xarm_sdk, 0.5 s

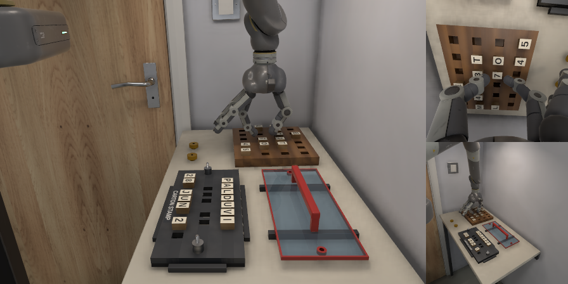R 604 207 68, 0 0 -100, -98 18 0, 28, tips 0 -27 176, 30 124 157, 0 24 178, -30 124 157. Camera 347 -590 354, 13 92 -36, 99 -16 -4
arm.set_servo_cartesian([604.3, 206.8, 68.3, 179.9, -0.2, -100.6])
arm.set_gripper_position(158)
arm.move_thumb(0.0, -27.3, 175.6)
arm.move_index(30.3, 124.2, 157.2)
arm.move_middle(0.0, 24.3, 178.2)
arm.move_ring(-30.3, 124.5, 157.1)

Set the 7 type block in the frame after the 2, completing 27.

arm.set_servo_cartesian([603.8, 207.1, 53.4, 180.4, -0.1, -100.6])
arm.set_gripper_position(161)
arm.move_thumb(0.0, -26.8, 176.4)
arm.move_index(30.3, 124.5, 156.9)
arm.move_middle(0.0, 24.7, 178.3)
arm.move_ring(-30.3, 124.5, 156.9)
